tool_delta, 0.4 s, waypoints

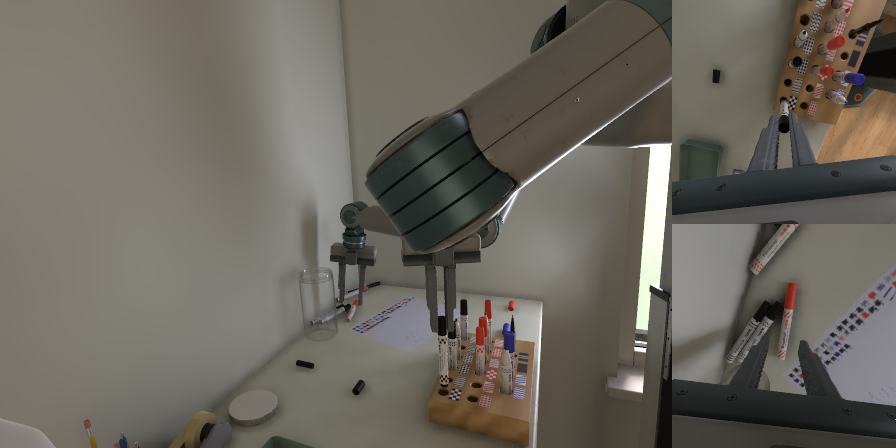R 8 474 1147, -12 99 2, 97 12 -23, 45. L 165 342 684, 0 100 -1, 100 0 -7, 15. Base. Camera 530, -2 21 98, 100 8 0

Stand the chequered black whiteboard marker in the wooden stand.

R500500507500501500480 L501499503500500500494 B500500500
